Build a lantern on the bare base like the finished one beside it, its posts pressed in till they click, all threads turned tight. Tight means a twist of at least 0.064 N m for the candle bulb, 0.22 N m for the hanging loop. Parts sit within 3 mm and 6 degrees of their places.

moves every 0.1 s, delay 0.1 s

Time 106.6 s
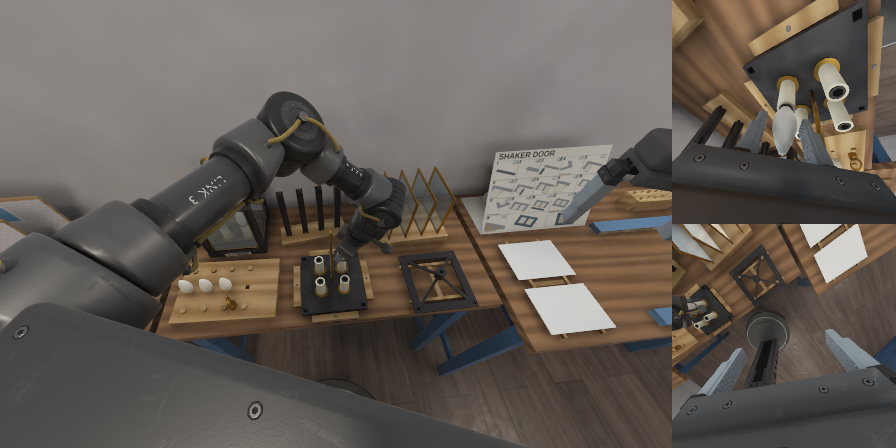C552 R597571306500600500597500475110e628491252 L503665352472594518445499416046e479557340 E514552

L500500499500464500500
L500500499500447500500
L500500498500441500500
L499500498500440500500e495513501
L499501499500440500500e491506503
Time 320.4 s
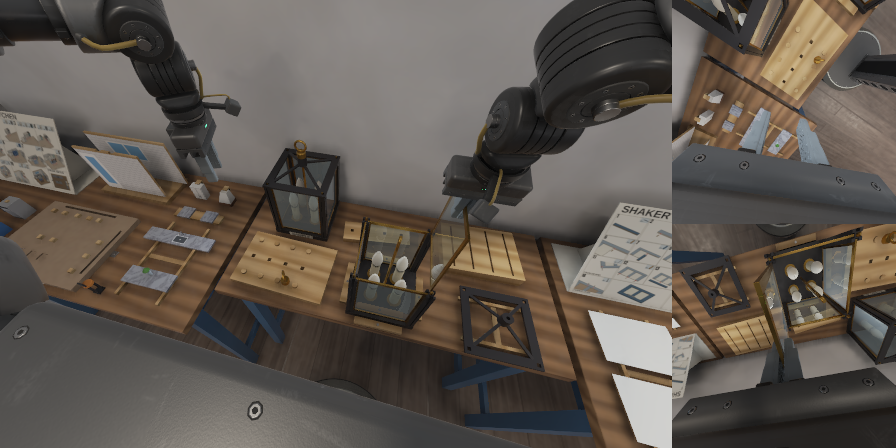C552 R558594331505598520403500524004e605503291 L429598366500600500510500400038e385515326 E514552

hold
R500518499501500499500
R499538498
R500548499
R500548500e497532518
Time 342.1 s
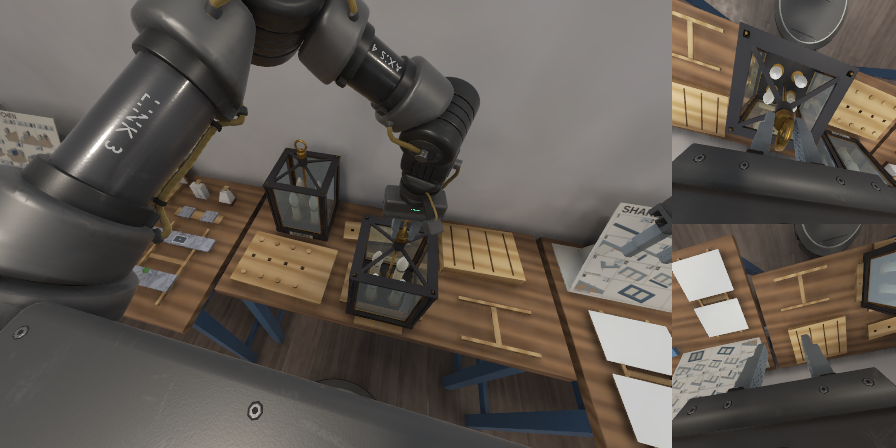C552 R640600311500600500403500524047e646518252 L536617334501600500402501522027e483511327 E514552

hold
hold
hold
hold
hold
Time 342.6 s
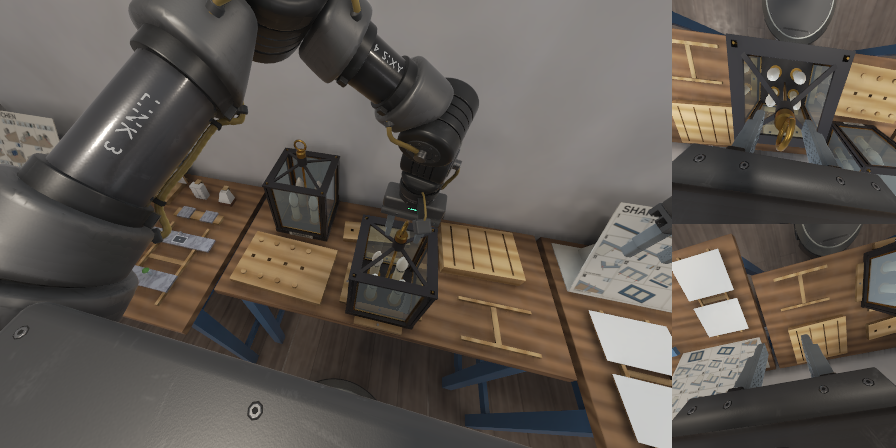C552 R639601311500600500403500524047e646518251 L536617334501600500406501535053e483511326 E514552

L499500499500487500500
L499500500500464500500
L500500500500447500500
L500501501500440500500
L500501500500440500500
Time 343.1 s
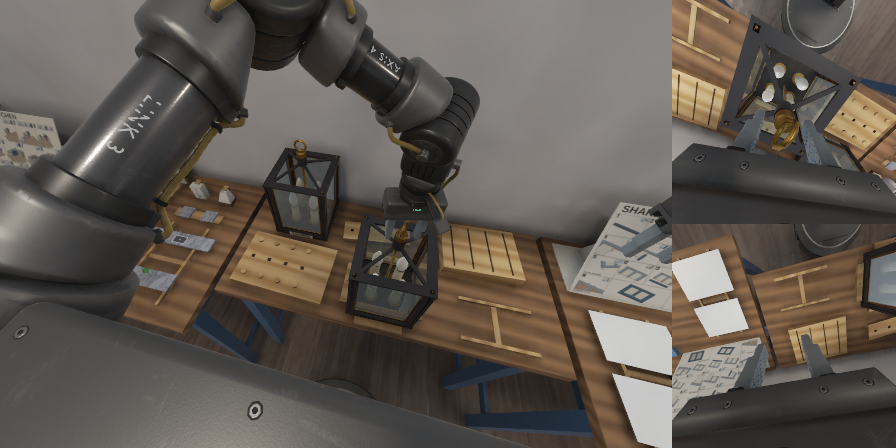C552 R639600311500600500403500524047e646518252 L536617334500600500402500481053e482515330 E514552

L499501500500439500500
L499500499500439500500
L499500500500440500500
L500501500500440500500
L500501500500440500500
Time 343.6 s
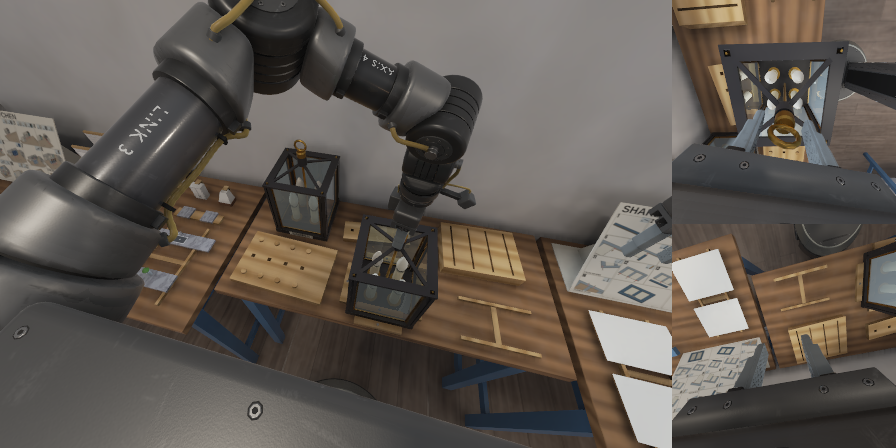C552 R639600311500600500403500524047e646518252 L536617334500600500473500404053e479523335 E514552

L500501500500440500500
L500500500500441500500e499511504
L499501499500440500500e500503501
L499500500500439500500e502499499
L499500500500440500500e502499499
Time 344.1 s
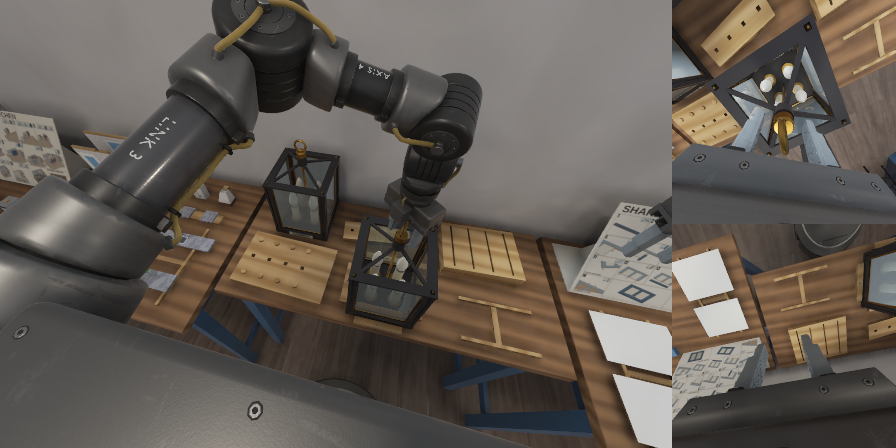C552 R639601311500600500403500524047e646518251 L536618334500600500564500423053e479527336 E514552

L500500499500440500500e500500500
L500501499500440500500e500500500
L500501500500440500500e500503501
L499501500500439500500e500503501
L499500500500440500500e500499500
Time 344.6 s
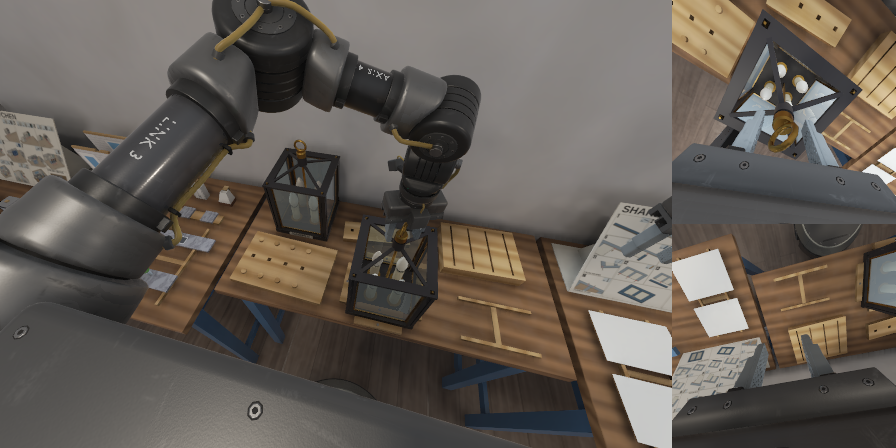C552 R639601311500600500403500524047e646518252 L536618334500600500595500533053e478528337 E514552

L500500500500440500500e500500500
L500500500500440500500e500500500
L500501499500439500500e499502501
L500500500500440500500e499499500
L500501500500440500500e499502501
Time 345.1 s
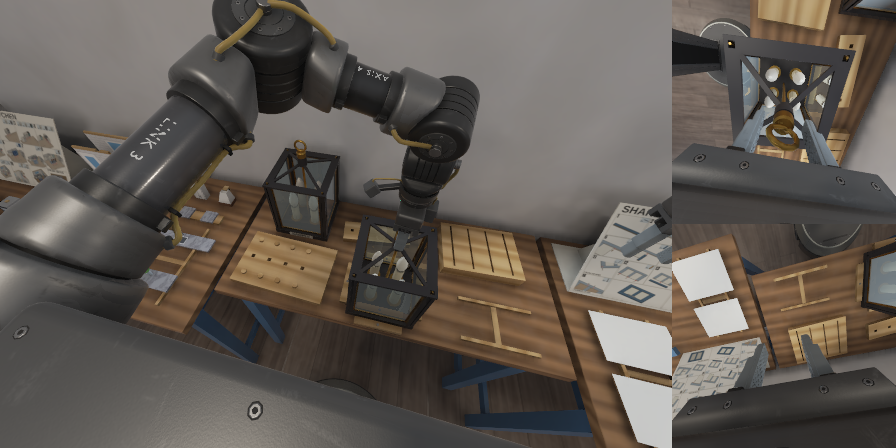C552 R639601311500600500403500524047e646518252 L536619334500600500515500599053e478528337 E514552

L500500500500440500500e500501500
L499500500500448500500e500500500
L499500500500461500500
L500500500500477500464
L500500500500490500500
